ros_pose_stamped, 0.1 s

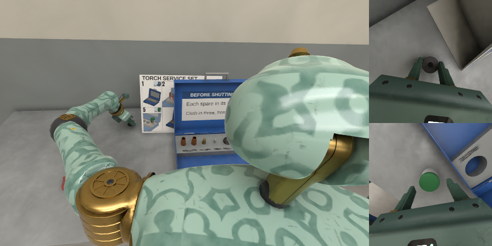R 552 -256 85, 0 -2 -100, 28 96 -2, 78. L 626 464 26, 36 -22 -91, -52 -85 0, 38. Base. Camera -31 118 688, 73 5 -69, 12 -99 5
right_pose: {position: {x: 0.5523, y: -0.2558, z: 0.0848}, orientation: {x: 0.142, y: 0.990, z: -0.008, w: 0.001}}
right_gripper: {position: 0.0784}
left_pose: {position: {x: 0.6260, y: 0.4644, z: 0.0260}, orientation: {x: 0.940, y: -0.265, z: 0.208, w: 0.060}}
left_gripper: {position: 0.0384}
base: {forward: 0.0000, left: 0.0000, turn_left: 0.000}

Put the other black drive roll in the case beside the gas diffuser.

right_pose: {position: {x: 0.5516, y: -0.2559, z: 0.0855}, orientation: {x: 0.142, y: 0.990, z: -0.008, w: 0.002}}
left_pose: {position: {x: 0.5929, y: 0.4521, z: 0.0490}, orientation: {x: 0.937, y: -0.274, z: 0.207, w: 0.062}}
left_gripper: {position: 0.0332}
base: {forward: 0.0000, left: 0.0001, turn_left: 0.000}
